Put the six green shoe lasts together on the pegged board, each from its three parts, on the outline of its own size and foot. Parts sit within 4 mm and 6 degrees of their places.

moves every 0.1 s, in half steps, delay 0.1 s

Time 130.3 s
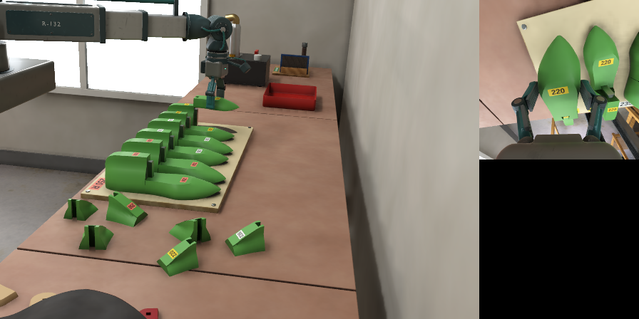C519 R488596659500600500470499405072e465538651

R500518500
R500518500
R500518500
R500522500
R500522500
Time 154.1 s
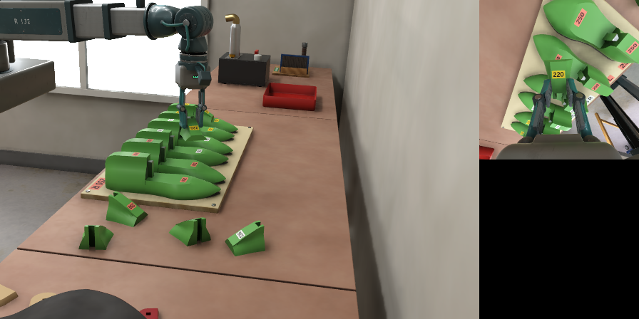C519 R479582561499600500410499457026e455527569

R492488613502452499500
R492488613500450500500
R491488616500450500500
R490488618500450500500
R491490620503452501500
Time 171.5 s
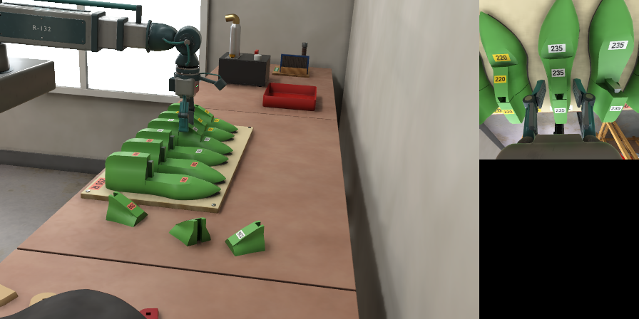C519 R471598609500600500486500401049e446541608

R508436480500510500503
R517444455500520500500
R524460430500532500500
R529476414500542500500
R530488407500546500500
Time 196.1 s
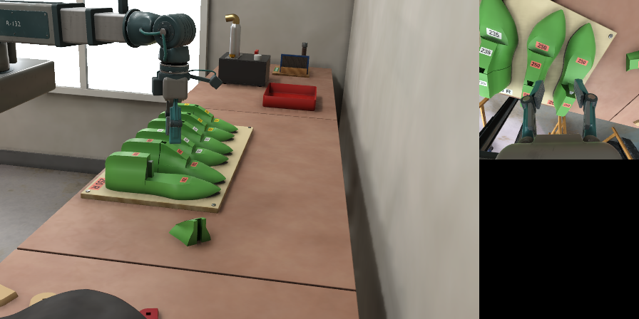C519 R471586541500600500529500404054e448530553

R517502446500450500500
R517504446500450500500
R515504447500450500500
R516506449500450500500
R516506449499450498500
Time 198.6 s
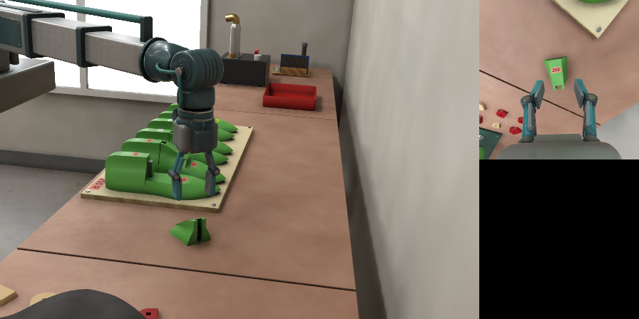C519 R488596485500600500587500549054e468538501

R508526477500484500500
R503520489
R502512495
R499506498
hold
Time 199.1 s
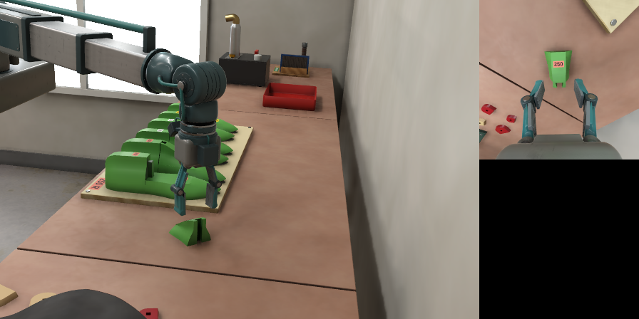C519 R489600481500600500582500557054e469542497

hold
hold
R501512502
R501526502
R501538502
R500542500
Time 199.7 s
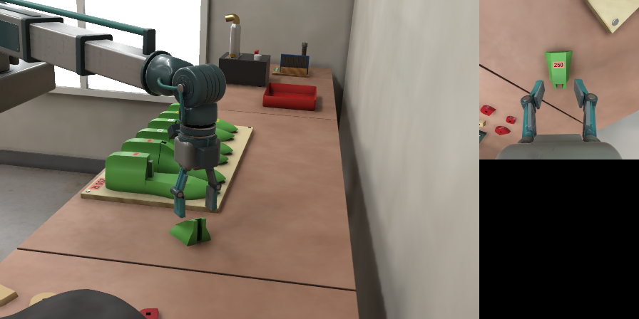C519 R489602481500600500582500557054e469544497

R500536500
R500528500
R500516500
hold
hold
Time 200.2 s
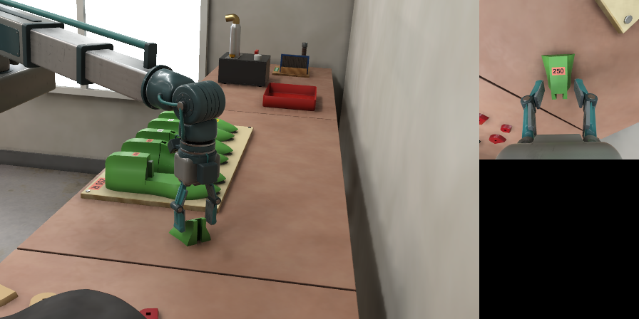C519 R489609481500600500582500557054e470550497

R500500500500498500460
R500500500500498500460
R500500500500500500460
hold
R500500500500500500460
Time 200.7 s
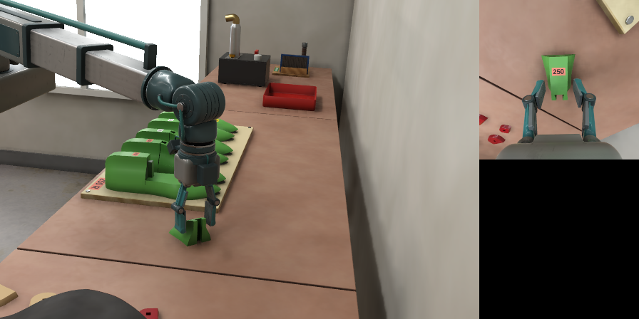C519 R489609481500600500582500558046e469550497

R500500500500500500466
hold
hold
R500496500
R499480503500502500500
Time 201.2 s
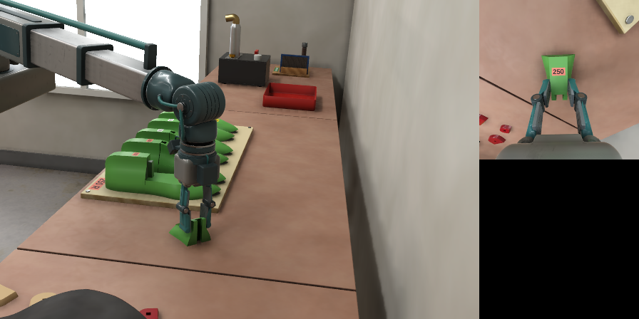C519 R489609481500600500582500557030e470550497

R497460506500506500500
R490448519500518500500
R484446529500532500500
R479454538500542500500
R479460541500548500500
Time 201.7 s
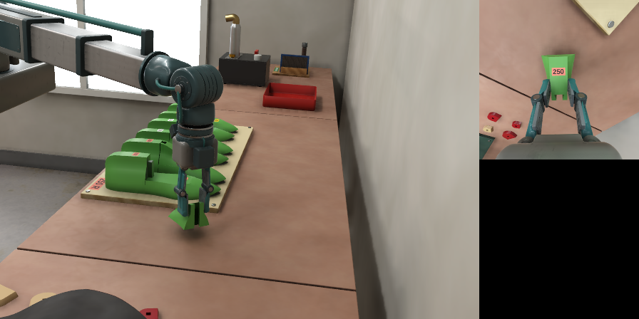C519 R487600485500600500590500545030e467542501

R479466541500550500500
R480472540500550500500
R481474537500550500500
R481476537500548500500
R480478535500548500500
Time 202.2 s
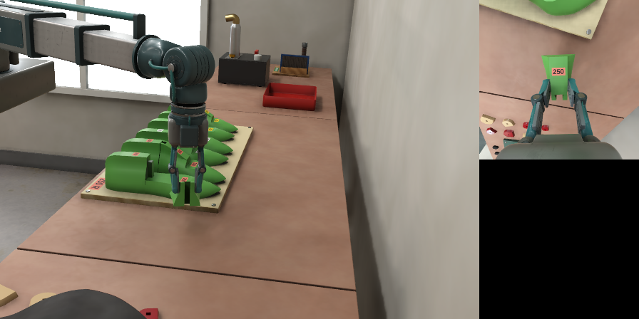C519 R483594493500600500599500510030e463537509

R480480535500548500500
R482482534500550500500
R482482534500550500500
R484482534500550500500
R484482534500548500500
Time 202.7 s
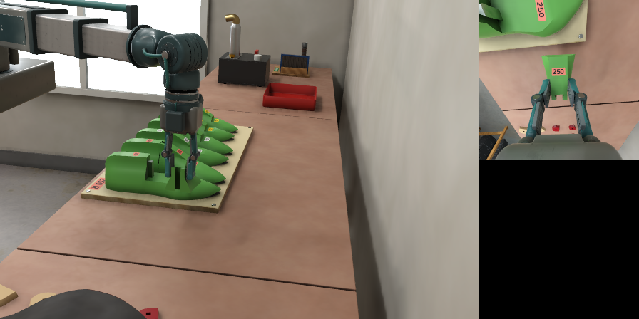C519 R479591500500600499598500478030e459534514

R483482532500548500500
R481484533503548501500
R481484533503550501500
R482484534502550499500
R484484534500550500500
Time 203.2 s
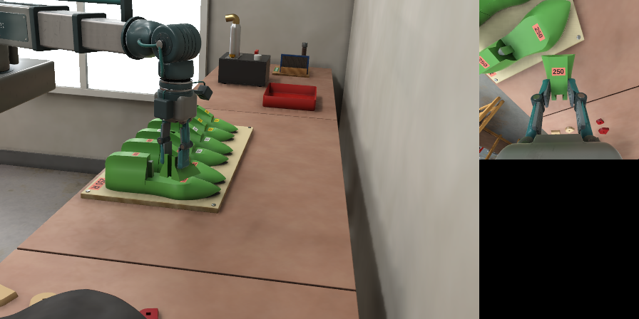C519 R475587507500600500584500446030e455531520

R484484534500548500500
R484484534500548500500
R484486534500548500500
R482486534500550500500
R481486533500550500500
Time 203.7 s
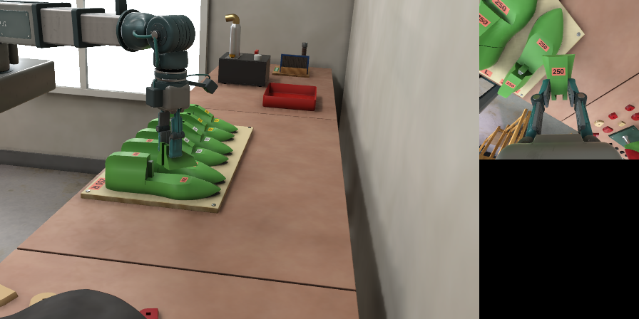C519 R472584514500600500560500420030e451528527

R480486535500550500500
R480486535500550500500
R481488537501548502500
R481488537501548502500
R479490538500548500500
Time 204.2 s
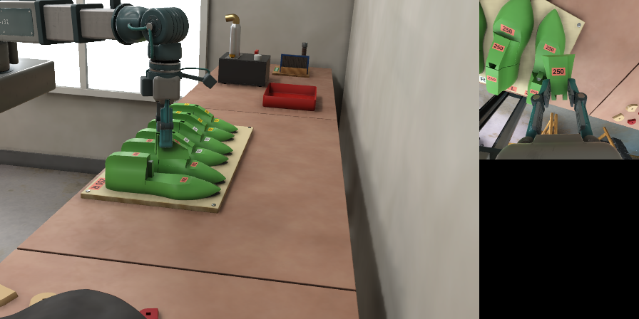C519 R468581521500600500528500404030e447526534

R479492538500550500500
R479498538500546500500
R483504536502540499500
R486512528502530499500
R489518522500522500500
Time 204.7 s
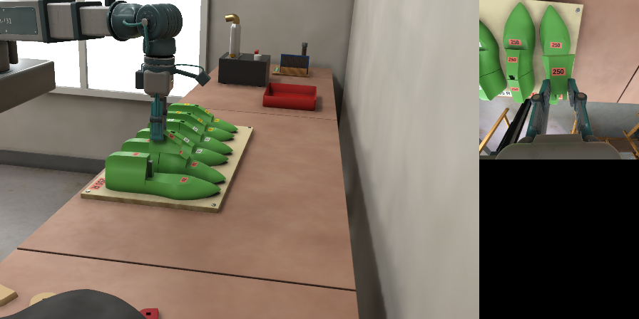C519 R464581530500600500493500400030e442526542

R492522511500512500500
R498520505500506500500
R500514500
R500508500
hold
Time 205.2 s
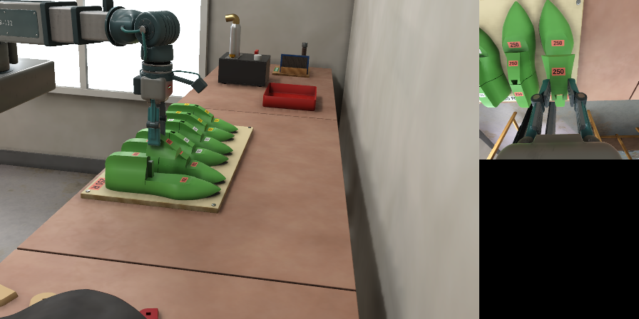C519 R463584531500600500487500401030e441529543

hold
hold
R498510501
R496518502
R496524502
R498524501
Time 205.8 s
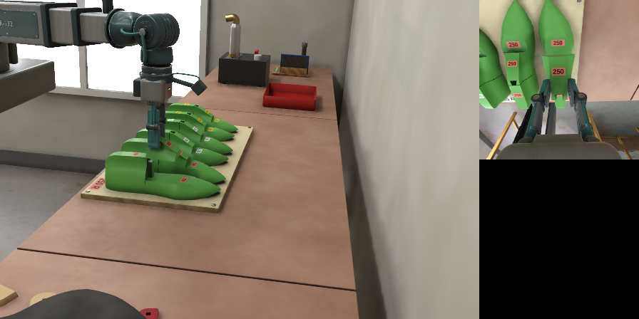C519 R463586531500600500487500401030e441530544

R500522500
R500520500
R500518500
R500518500
R500520500
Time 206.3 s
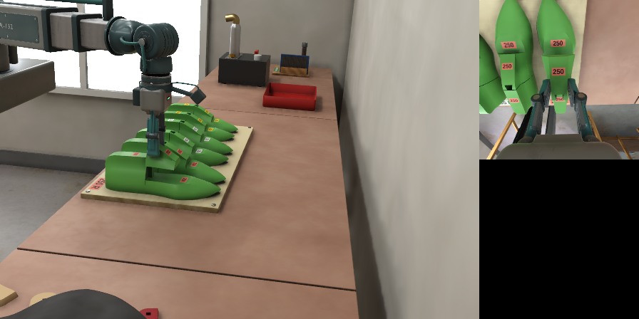C519 R462591531500600500488500401030e441535544

R500522500
R500516500
hold
R500502500
hold
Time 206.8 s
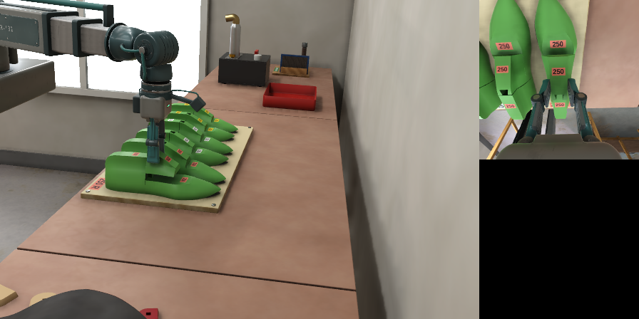C519 R462594531500600500488500401030e441537544

hold
R500512500
R500524500
R500528500
R500524500
R500514500
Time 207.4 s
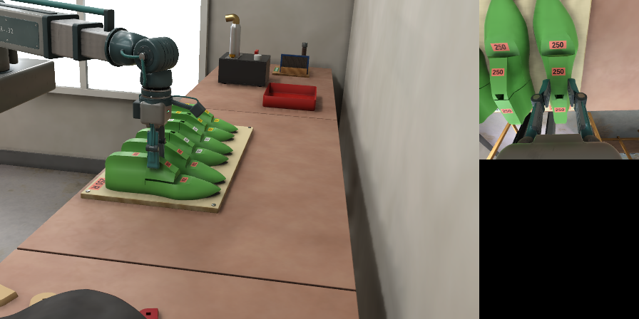C519 R462598531500600500488500401030e441539544

R500508500500500500521
hold
hold
hold
hold
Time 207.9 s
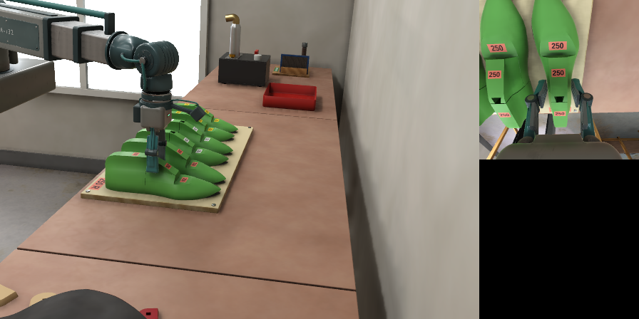C519 R462599531500600500488500401051e441541544

hold
R500496500
R500484500
R500466500500500500540
R500444500500500500540
R500424500500500500540
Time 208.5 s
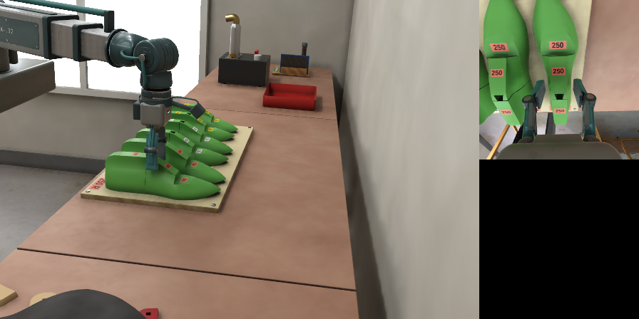C519 R462597531500600500488500401051e441539544

R500410500500500500540
R500408500500500500535
R500416500
R500428500
R500446500
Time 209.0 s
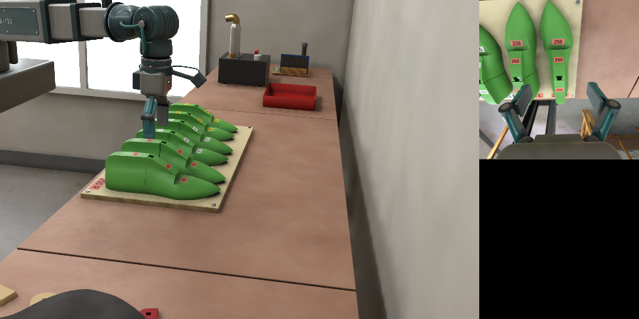C519 R462578531500600500488500401096e441522544

R500462500
R500478500
hold
hold
hold
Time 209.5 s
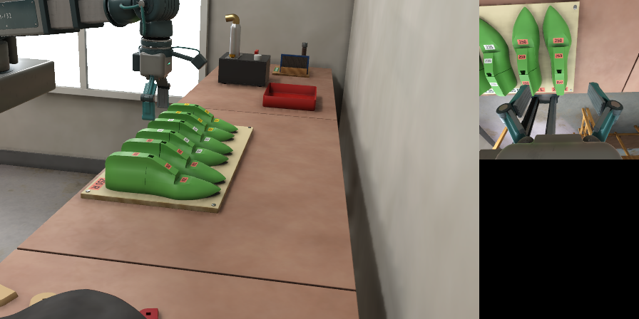C519 R462572531500600500488500401096e441518544

hold
hold
hold
hold
hold
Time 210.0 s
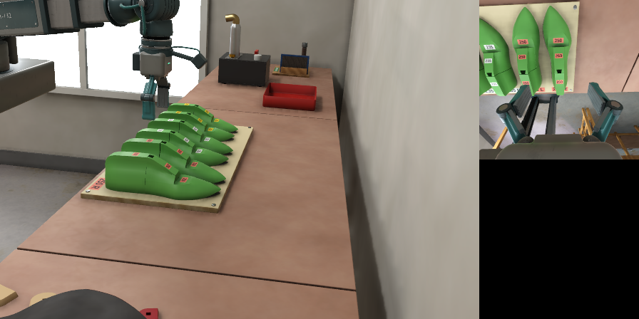C519 R462572531500600500488500401096e441518544

hold
hold
hold
hold
hold
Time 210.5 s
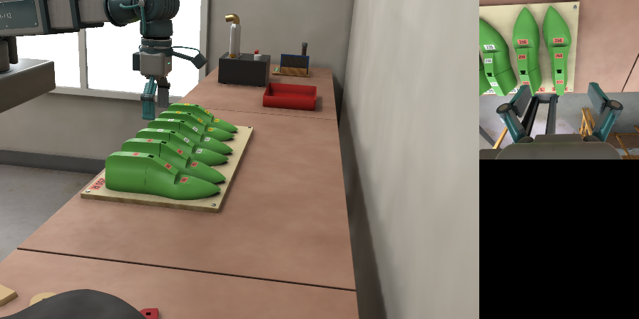C519 R462572531500600500488500401096e441518544

done
